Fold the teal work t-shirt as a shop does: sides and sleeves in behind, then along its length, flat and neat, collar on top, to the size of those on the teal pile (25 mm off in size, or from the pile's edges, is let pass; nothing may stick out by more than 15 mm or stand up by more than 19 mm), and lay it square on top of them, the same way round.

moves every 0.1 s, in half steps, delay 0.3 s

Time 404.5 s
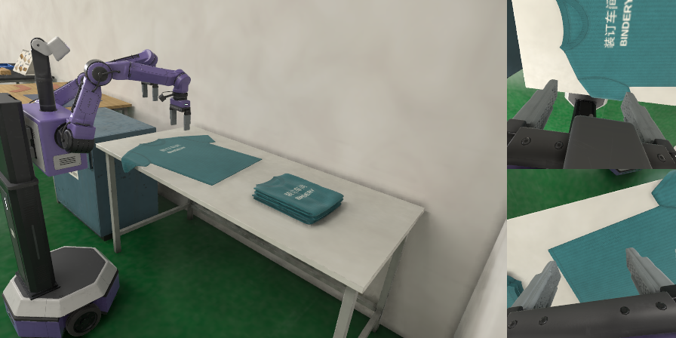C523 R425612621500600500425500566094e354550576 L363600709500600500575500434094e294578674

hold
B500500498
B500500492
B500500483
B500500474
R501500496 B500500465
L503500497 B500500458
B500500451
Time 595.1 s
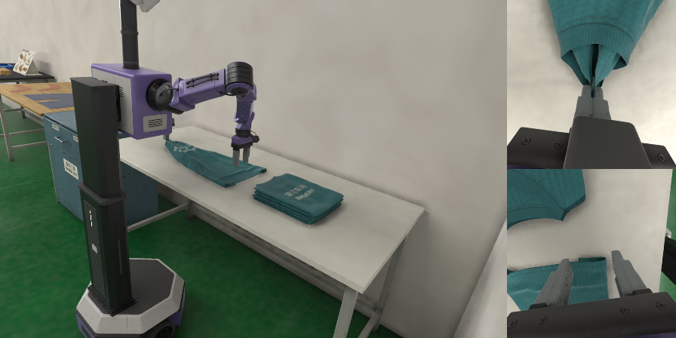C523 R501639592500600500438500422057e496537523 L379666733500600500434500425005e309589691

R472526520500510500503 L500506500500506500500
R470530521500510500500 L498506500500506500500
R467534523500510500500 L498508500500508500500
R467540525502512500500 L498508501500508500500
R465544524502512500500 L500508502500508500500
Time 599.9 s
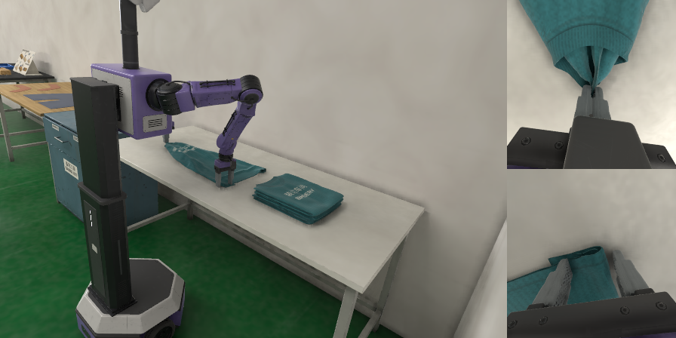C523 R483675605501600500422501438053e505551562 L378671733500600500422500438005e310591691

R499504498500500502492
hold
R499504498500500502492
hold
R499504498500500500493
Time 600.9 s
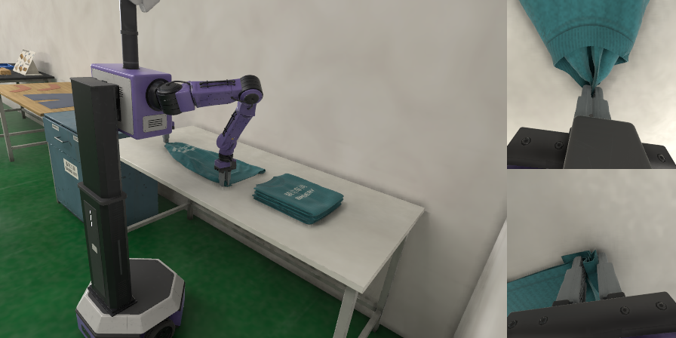C523 R483675606501600501422501438013e505552562 L378671733500600500422500438005e310591691

hold
hold
hold
hold
R500506498
hold
R500504498
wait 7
R500506498
hold
R500504498
hold
hold
hold
hold
hold
hold
R500506498
hold
R500504498
hold
hold
hold
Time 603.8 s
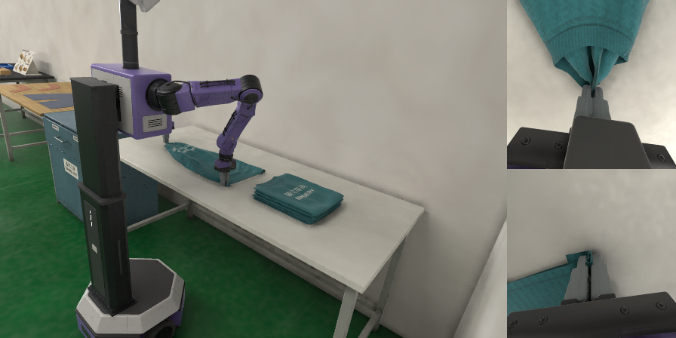C523 R483675605500600500422500438008e504551562 L378671733500600500422500438005e310591691

hold
R500506498
hold
R500504498
hold
hold
hold
hold
R500506498
hold
R500504498
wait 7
R500506498
hold
R500504498
hold
hold
hold
hold
hold
hold
R502492500500500500500 L502486500
R503476503502498499500 L502474500502500499500
R507460506503498497500 L502460500503498497500
R507450506503498497500 L500454502503498497500
R509444506503498495500 L501448502503498495500
R510440509503498495500e494464466 L503444503503498495500
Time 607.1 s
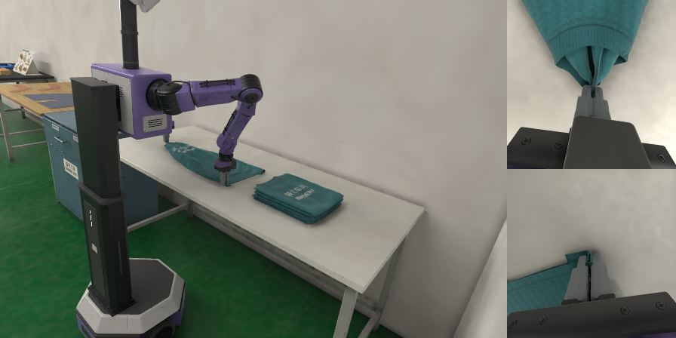C523 R483673606501600500422501437008e504549560 L378668734501600501422501438005e309589691

R512436511505498495500 L505440503503498495500
R514434512505498495500 L505438503505498495500
R517430515506498493500 L505432505506498493500e484478498
R519426515506498493500 L504430507506498493500
R520422519506496491500 L508426508506498491500
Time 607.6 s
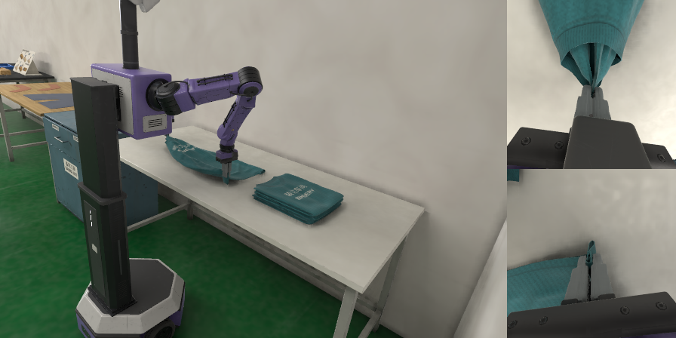C523 R485661608504600504423505436008e503541554 L379657734504600503423505436005e305584691

R523418522506496491500e483464461 L510422511506496491500
R527416525506496491500e483466461 L511418513508496492500
R530414528506496491500e483472461 L513416514508496492500
R535410534509496490500 L515414516509496490500
R538408536509496488500 L518414517509496490500
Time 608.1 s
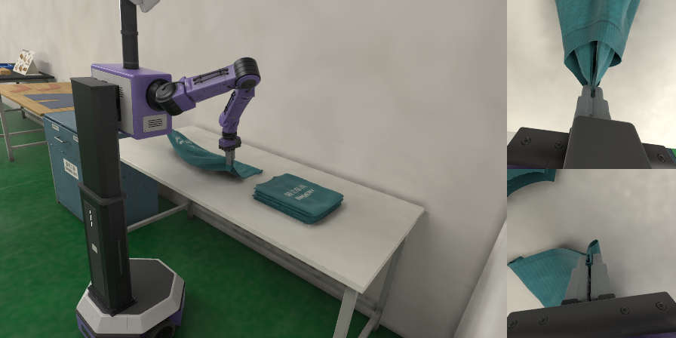C523 R489645611509599508425513435008e499533545 L381642736510599508425513435004e302579690

R540406539511496488500 L519410521509494488500e497470503
R541406541511494488500 L521410524511494488500e499472504
R545406544511494488500 L523408524512494486500
R546406547511494488500e485484484 L527410525512494486500
R548406547512494486500e488486489 L528410528514494487500
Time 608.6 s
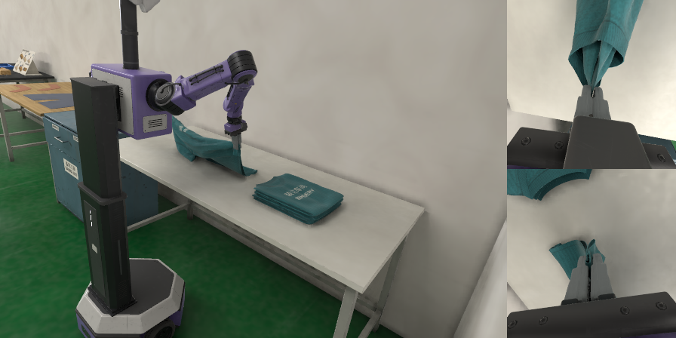C523 R497626618516597515428522434008e495527539 L384624739516598515428522434004e301574691

R549406550512496486500e489488493 L528412530514494487500
R551408550514496487500 L529410532514496487500e517480513
R549410550514496487500 L531410533514496487500
R551410552514496485500 L535410534516496485500
R553410553516496485500 L536410536516496485500
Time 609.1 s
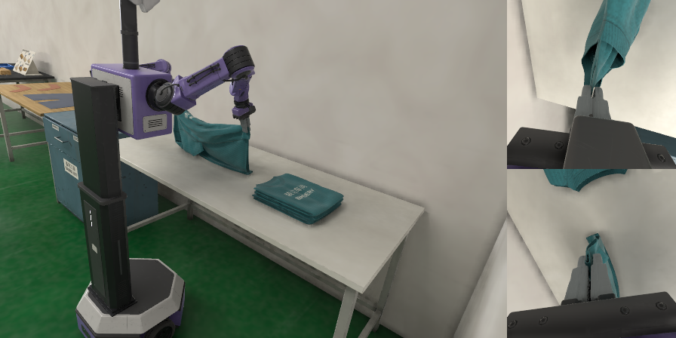C523 R507606628524594524433534433008e493524537 L389606745524594524434534433004e304571693

R554410555516496485500 L538410538516496485500
R556414557516496485500 L539412541516496485500
R558418558516496485500 L541418541516496485500
R558426558516496485500e503496528 L543426544516496485500
R558434558516496485500e505500530 L543434544516496485500
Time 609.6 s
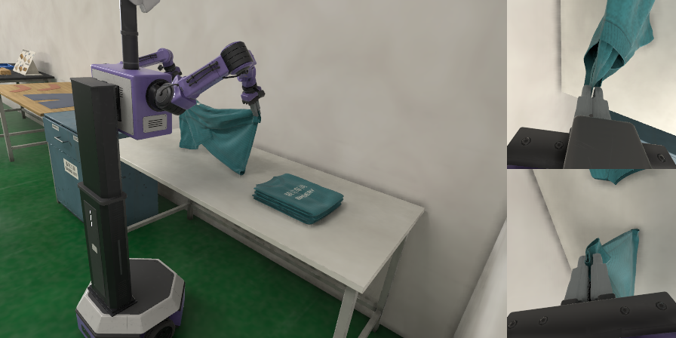C523 R517588639532588534439547436007e491521539 L397587752533588534439547436004e310567696

R557444560514498487500e506502534 L545444544516496487500
R555456559513498489500 L544454546513496489500
R556464557511498488500 L544464546513496491500
R554472557511498490500 L545472549511498490500
R552476556511498490500 L545476549511498490500
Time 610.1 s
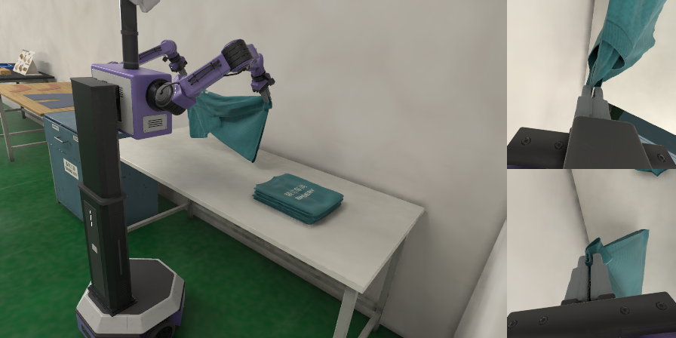C523 R529574651539581544446558440007e492521546 L406573761540581544446559440004e320565700

R550480556510498492500 L544478548510498492500
R550482554508498494500 L542480546510498494500
R548484553508498494500 L540484545508498494500
R547488551 L540488545508498494500
R544492548505498495500 L539490543
